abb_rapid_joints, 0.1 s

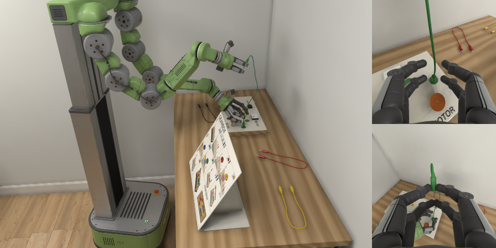R joints -15 19 21 97 46 -92 103, 676 37 381, 72 51 -47, 57 -82 -1, 6, tips 18 -11 146, 18 11 146, -18 5 145, -18 -6 145. L joints -8 2 20 69 29 -42 78, 686 67 93, 78 -30 -54, -36 -93 -1, 29, tips 18 22 147, 18 -23 146, -18 -22 146, -18 22 146. Torso joints 784. Base. Camera 688 -1484 980, -17 84 -51, 98 17 -5
T_ROB_R: MoveAbsJ [-14.6,18.7,20.9,97.1,45.7,-91.9,103.5], vmax, fine, tool0;
T_ROB_R: g_MoveTo 6.1;
T_ROB_R: Set_thumb [18.4,-11.4,145.9];
T_ROB_R: Set_index [18.4,10.7,145.8];
T_ROB_R: Set_middle [-18.4,5.1,145.4];
T_ROB_R: Set_ring [-18.4,-5.7,145.3];
T_ROB_L: MoveAbsJ [-7.8,2.1,20.4,68.8,29.5,-42.0,77.7], vmax, fine, tool0;
T_ROB_L: g_MoveTo 28.9;
T_ROB_L: Set_thumb [18.4,22.3,146.6];
T_ROB_L: Set_index [18.4,-22.5,146.3];
T_ROB_L: Set_middle [-18.4,-22.5,146.4];
T_ROB_L: Set_ring [-18.4,22.4,146.3];
Set_torso [784.1];
Set_base [0.0,0.0,0.0];

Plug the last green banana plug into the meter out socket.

T_ROB_R: MoveAbsJ [-14.9,17.6,21.0,98.0,47.2,-91.8,102.1], vmax, fine, tool0;
T_ROB_R: g_MoveTo 0.0;
T_ROB_R: Set_thumb [18.4,-1.2,141.6];
T_ROB_R: Set_index [18.4,-4.7,138.8];
T_ROB_R: Set_middle [-18.4,-8.7,138.0];
T_ROB_R: Set_ring [-18.4,8.1,137.9];
T_ROB_L: MoveAbsJ [-7.6,-4.3,24.6,75.9,29.5,-47.6,81.3], vmax, fine, tool0;
T_ROB_L: g_MoveTo 28.6;
T_ROB_L: Set_thumb [18.4,22.1,146.5];
T_ROB_L: Set_index [18.4,-22.7,146.3];
T_ROB_L: Set_middle [-18.4,-23.0,146.5];
T_ROB_L: Set_ring [-18.4,22.2,146.3];
